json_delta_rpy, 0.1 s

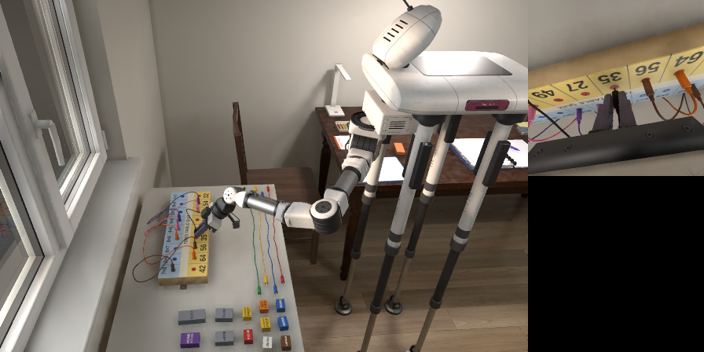R 863 74 830, 64 -1 -77, 2 100 0, 11. Base. Camera 735 1275 1907, -8 -82 -56, -100 8 2

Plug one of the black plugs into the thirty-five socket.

{"arm": {"position": {"x": 0.0, "y": 0.0, "z": -2.1}, "grip": 0.00}}
